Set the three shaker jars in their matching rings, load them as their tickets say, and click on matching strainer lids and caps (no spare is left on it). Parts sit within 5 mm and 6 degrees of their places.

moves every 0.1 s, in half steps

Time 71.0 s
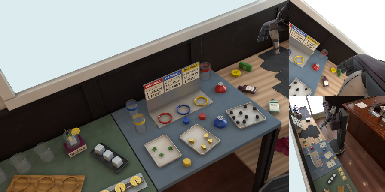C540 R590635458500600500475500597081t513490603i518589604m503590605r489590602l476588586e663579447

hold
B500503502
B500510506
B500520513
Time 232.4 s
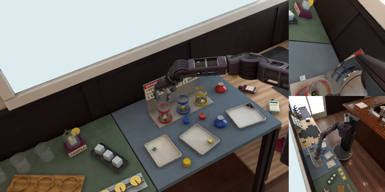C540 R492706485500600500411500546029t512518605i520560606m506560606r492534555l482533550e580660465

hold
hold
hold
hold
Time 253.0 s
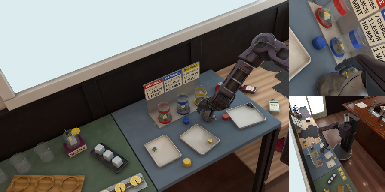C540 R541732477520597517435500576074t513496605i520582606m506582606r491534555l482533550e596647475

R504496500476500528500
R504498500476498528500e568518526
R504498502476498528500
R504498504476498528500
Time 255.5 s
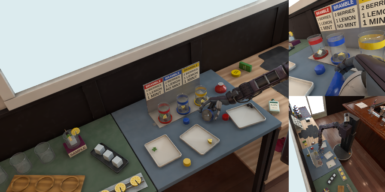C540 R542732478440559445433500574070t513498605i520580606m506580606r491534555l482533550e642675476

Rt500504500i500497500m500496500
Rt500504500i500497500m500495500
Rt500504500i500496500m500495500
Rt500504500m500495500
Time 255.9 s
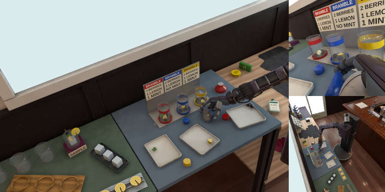C540 R542732478439559447434500575059t513503605i520575606m506574606r491534555l482533550e642675476

Rt500504500i500496500m500495500
Rt500499500i500501500m500495500
Rt500503500i500499500m500498499
Rt500510500i499497500m500497499r500500498l501500498
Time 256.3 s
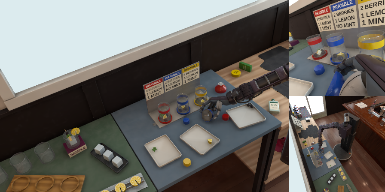C540 R542732478439559447434500575057t513503605i520575606m506571606r491534555l482533550e642675476

Rt500518499i499493500m500495499
Rt500516499m500494499r500500498
Rt501516499i500492500m500491499r500500498l501500498
Rr500500498
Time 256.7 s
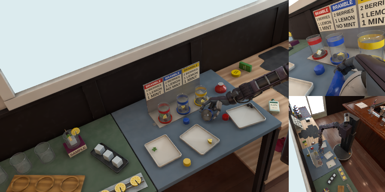C540 R542732478439559447434500575054t512506605i520574606m506572605r491534553l483533548e642675476

R500498498502500500500r500500498l500500498
R500496498508500496500r500500498l500500498
R500492498513498489500
R498488498521498483500r500500498l500500498e498482506
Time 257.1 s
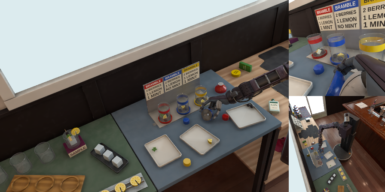C540 R542732478442563449434499575054t513506605i520574606m506571605r492534550l482533545e642674476

R496486496527496476500e496482506
R498486494528496474500r500501498l500501498e491478509
R496486494528496474500e483474511
R496486496528496474500e479478509
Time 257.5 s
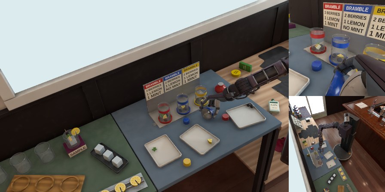C540 R542729478458583464431496572054t513506605i520574606m506571605r492535548l482534543e640670478

R496488494528496474500e474482508
R496490494530496474500i499492500r500501499l500501500e470480508
R496494494530496474500
R496494494528496474500
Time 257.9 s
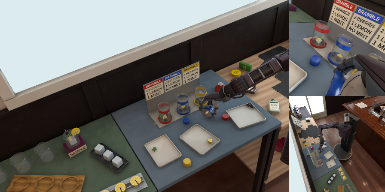C540 R542728478475595482428495569054t513506605i520574606m506571605r492536547l482535543e634666480

R496494494528496474500
R496496494528496474500
R496500494530496474500
R496500492528498474500e446486499
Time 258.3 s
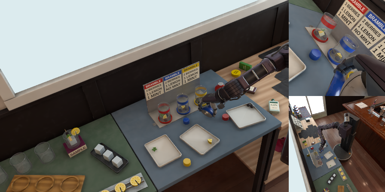C540 R542728478494600502425494566054t513506605i520574606m506571605r492536547l482535543e625664480

R494502492528496474500e442482498
R494502494528496474500e441488494
R496504494530496474500e439482492
R498506492530496474500e425468487
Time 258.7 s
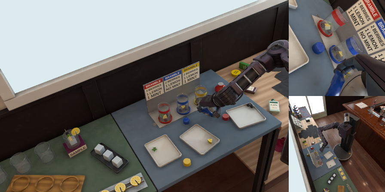C540 R542729478511597520423495564054t513506605i520574606m506571605r492536547l482535543e613661479

R496508492530496474500e419464481
R496510494528498474500e414464473
R496510494528498474500e416468467
R498512494528496474500e417474461
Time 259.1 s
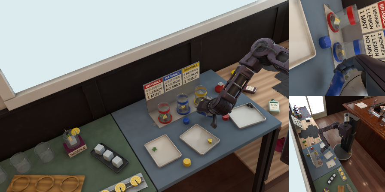C540 R541731478529586543421497561054t513506605i520574606m506571605r492536547l482535543e596653475

R498514492528496474500e415474453
R498512494523498479500e427482456
R498506496517498485500e446488463
R500502498509498491500
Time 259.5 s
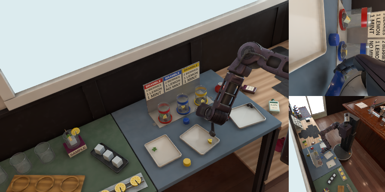C540 R541733478540573555419499559054t513506605i520574606m506571605r492536547l482535543e581649466

R500500498
hold
hold
R500500496
R500502496
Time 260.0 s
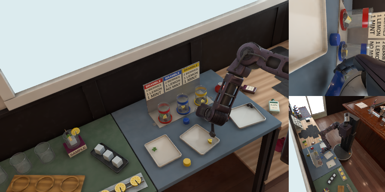C540 R541733478540573556419500559054t513506605i520574606m506571605r492536547l482535543e580649465

R500506496
R500508498
R500506498
hold
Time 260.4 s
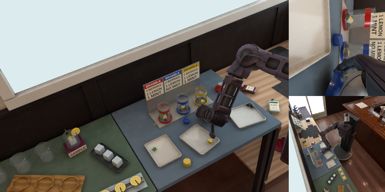C540 R541735478540573556419500558054t513506605i520574606m506571605r492536547l482535543e580650465

R500500498
hold
hold
Rt501508500i500496500m500496500
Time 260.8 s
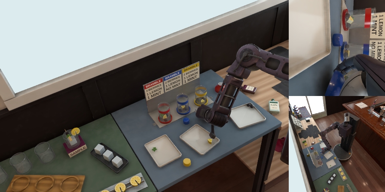C540 R541735478540573556419500558054t513506605i520574606m506571605r492536547l482535543e580651465

Rt500501500i500500501m500499500
Rt500498500i500502500m500502500
Rt500496500i500504500m500504500
Rt500491500i500509500m500511500r500500501l500500501
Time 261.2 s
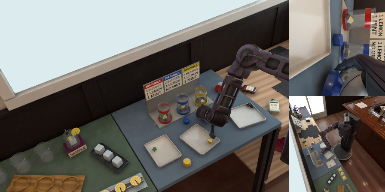C540 R541735478540573556419500558061t513502605i520577606m506575606r492536547l482535543e580651465

Ri500508500r500499504l500499503
Rt500495500i500503500r500499503l500499502
Ri500499500m500502500r500499505l501499504
Ri500502499r500499504l500500503
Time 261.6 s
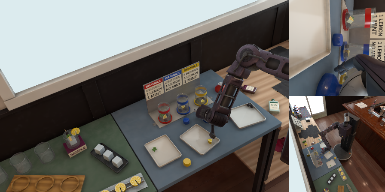C540 R541735478540573556419500559073t513495605i520580607m506583606r492534552l482534547e580651465

Ri500504498r500499504
Ri500505498r500500502l500500501
Rl501499502
hold
R500496498498500502500t500511500i500495499m500489500
R500492498494498504500
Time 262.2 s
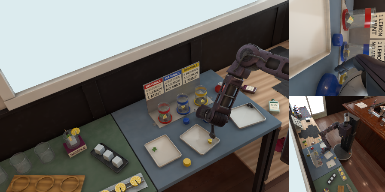C540 R541735478539573555419500559070t513498605i520580607m506581606r492534555l482533550e580650465

R500488498488498507500t500510499m500489499
R500486498483496509500t500509500i500494499m500490500
R500484498479496513500t500504500i500491500m500495500
R502482500475496516500t500504500i500490500m500495500
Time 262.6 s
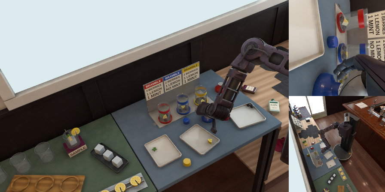C540 R541732477533582547417500556046t513510605i520571606m506567606r492534555l482533550e585646469

R504482500471494516500t500503500i500497500
R504482502471494518500t500503500i500497500e572492538
R504482502471494518500t500503499i500497499m500497499e576506535
R506482502471494518500t500501500i500498500m500499500e582516533
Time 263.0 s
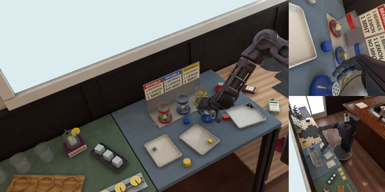C540 R541729477520593530415501553039t513513605i520565606m506564605r492534555l482533550e599644476

R506482504471494518500e584518529
R508484506471494518500i500501500e582520523
R508484506473494516500m500501500e571516516
R508488504477494513500e557504511
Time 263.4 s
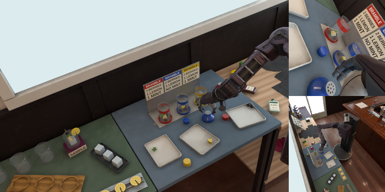C540 R542726478508599513413501549038t513513605i520565606m506564605r492534555l482533550e616648481

R506490504483496511500
R504494504487498509500
R504498500492498506500
R502498500496500502500
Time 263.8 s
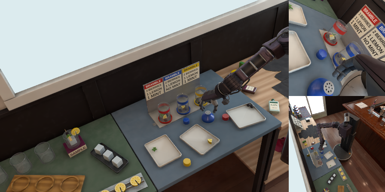C540 R543725478500600501412500547039t513513605i520565605m506565605r492534555l482533550e622648481

R500498498
hold
hold
R498504498
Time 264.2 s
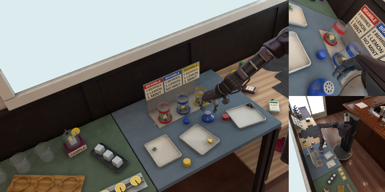C540 R543724478500600500412500547039t513513605i520565605m506565605r492534555l482533550e622648481

R494510500
R494516500
R496520498
R500520498
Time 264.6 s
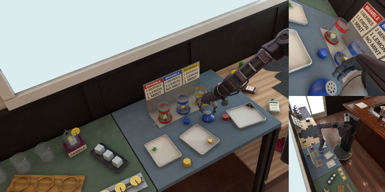C540 R542728479500600500412500547039t513513605i520565605m506565605r492534555l482533550e620650481

R500518498
R500512498
R500504498
hold
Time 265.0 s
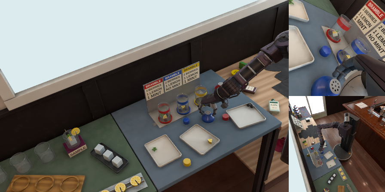C540 R542730479500600500412500547039t513513605i520565605m506565605r492534555l482533550e620652481

hold
Rt500505500i500495500m500495500
hold
Rt500505500i500495500m500495500
Rt500505500i500495500m500495500
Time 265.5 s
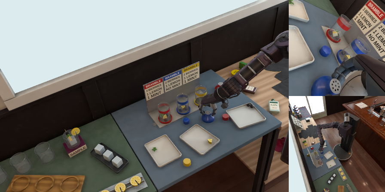C540 R542730479500600500412500547030t513518605i520560605m506560605r492534555l482533550e620652481

Rt499505500i500495500m500495500
Rt499505500i500495500m500495500
Rt500501500i500495500m499500500
Rt501505498i500498499m500498499
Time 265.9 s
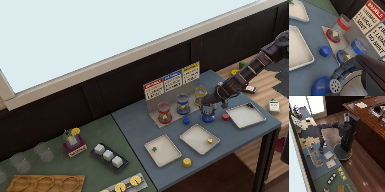C540 R542730479500600500412500547023t512520605i520556606m506557606r492534555l482533550e620652481

Rt501511497i500497499m500496498r500500498l500500499
Rt501512497l500500498
Rt501510498i499496499r500500497
Rm499495499l501500498
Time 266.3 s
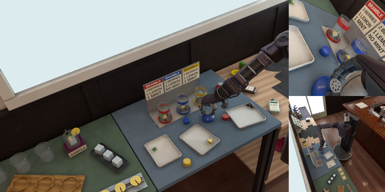C540 R542730479500600500412500547022t513522604i520556605m506557605r492534553l482533549e620652481

Rr500500498l501500498
Rr500500498
hold
R500488498r500500498l500500498
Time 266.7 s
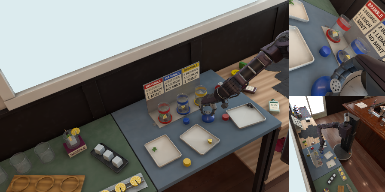C540 R542730479500600500412500547022t513522604i520556605m505557605r492534551l483533546e620652481

R500468498500498500500
R498440498
R496416498r500501498l500501498
R483410509
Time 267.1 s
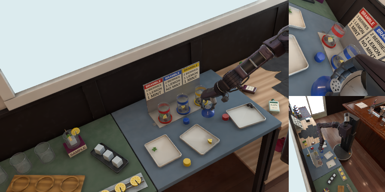C540 R542722479500600500411500546022t513522604i520556605m505556605r492534549l482533545e622645481

R459416523t501510498i499495499m500495498
R436428536t501512497i499494498m500494497r499501499l500501499e453446485
R423446545t501513496i499493498
R419464549
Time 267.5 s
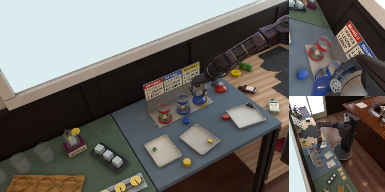C540 R531705486500600500411500546021t513522604i519556605m505556605r491535547l482535543e614634479

R417478549r500501499
R430494540
R452512527
R475516516
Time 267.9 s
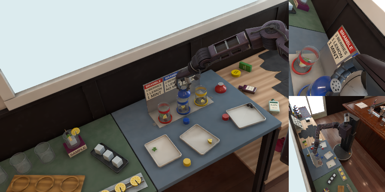C540 R517702495500600499411500546021t513522604i519556605m505556605r492536547l482535543e601637476

R492510504t500511498i500495499m500495499
Rt500508498i500496499m500496499
R500500496502500500500
R500500498
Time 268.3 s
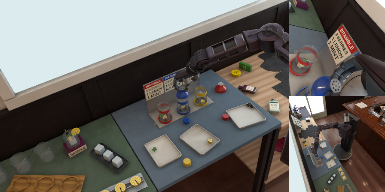C540 R516704496500600500411500546021t513522604i520556605m505556605r492536547l482535543e599639476

Rt500509498
R502502498502500502500
R500506498504500504500
R500508496506500504500
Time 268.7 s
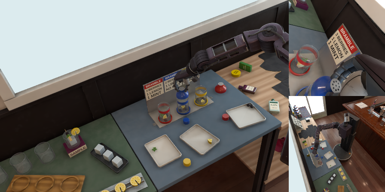C540 R515705496499600502411498546021t513522604i520556605m505556605r492536547l482535543e600639476

R500510496
R500510496
R500510498
R500510498t501510498i499495499m500495498
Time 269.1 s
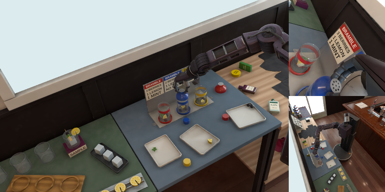C540 R515707496498600503411497546021t512522604i520556605m505556605r492536547l482535543e599640476

R500510498
R500510498i499494498
R500510498t501511497
R500510496
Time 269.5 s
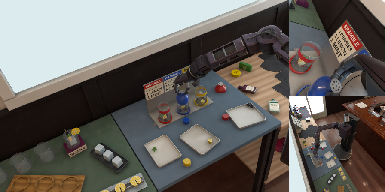C540 R515710496498600503411496546021t513522604i520555605m505556605r492536547l482535543e599641476

R500514496t501512497m500494498
R500518498t501513497
R502522498
R502526498
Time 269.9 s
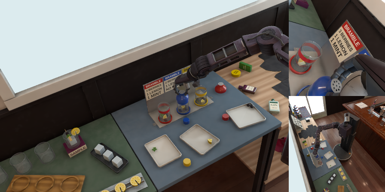C540 R515710496497600504411495546021t513522604i520555605m505556604r492536547l482535543e599642476

R502530498t501512497i500495499m500495499
R500536498t501507499i500497500m500497500r500500501l500500501
R500540498r500499502l500500502
hold
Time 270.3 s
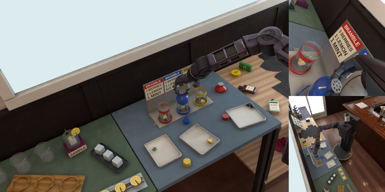C540 R515710496496600504411495546021t512522604i520555605m504557604r492536548l482535543e598643476

R494506504500500500500
Rr500500502l501499501
R496506502
R500508498i499498499
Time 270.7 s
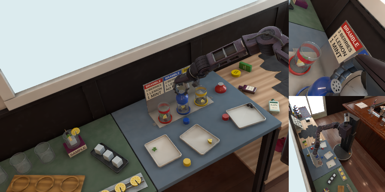C540 R515710496496600504411495546022t512521604i520555605m505556605r492535550l482534545e599642476

Rt501510498
Rt501511498i499497499m500497499r500500499
Ri500497499
R498506500t500505499i500499499m500498499
R498502500t500499500i500501500m500501500r500500501
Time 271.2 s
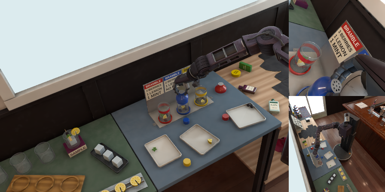C540 R515710496496600504411495546022t512521604i520555605m505556605r492535550l482534545e599642476

Rt500497500i500503500m500503500
R498502500500500500500t500495500i500505500m500505500
Rt500493500i500508500m500507500r500500502l500500501
Rt500494500r500499502l500500502
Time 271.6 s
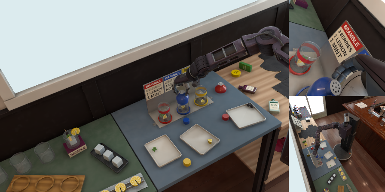C540 R514710497497600504411495546034t512515604i520562605m505562605r492535551l482534546e599642476

R500500498t501495500r500498503l500500503
Rr500499503
R502492498500500498500i500503500m501503500
R500474498496500496500l500500501
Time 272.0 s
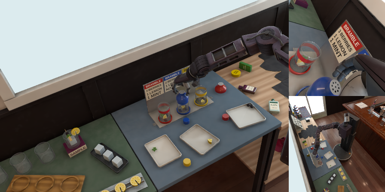C540 R515710497497600504411496546041t513512604i520565605m505565605r492533554l482534548e599642476

R500458494496498494500t500501500r500500501
R501452478502486494500
R504464460508474496500l500499501
R506502441512470497500
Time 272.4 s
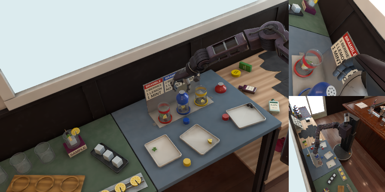C540 R515702491500600506406498535042t513512604i520567605m506567605r492533555l482533549e600637475

R506540432514470497500
R506566432514468495500
R505576444512470495500
R506580460510474497500
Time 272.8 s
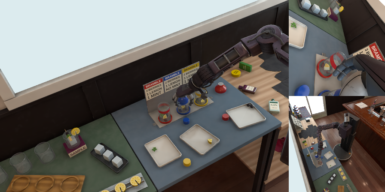C540 R516715479501599515401499514042t513512604i520567605m506567605r492533555l482533550e599640475

R504580472508480498500
R501566484504488498500
R500546492
R500522496
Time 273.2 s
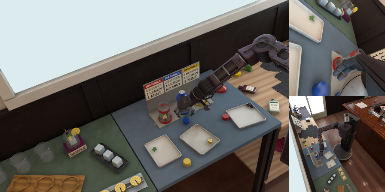C540 R516728477501598518400500506042t513512604i520567605m506567605r492533555l482533550e596649475

hold
hold
R502518496
R502536496
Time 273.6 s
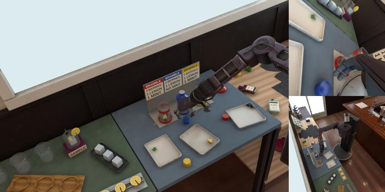C540 R517731476501598518400500506042t513512604i520567605m506567605r492533555l482533550e596651475

R500540496
R500530498
R500516498
hold
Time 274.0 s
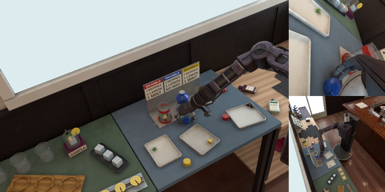C540 R517736477501598517400500506042t513512604i520567605m506567605r492533555l482533550e595656474

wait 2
Rt500505500i500496500m500495500
hold
Ri500495500
Rt499504500i500496500m500495500
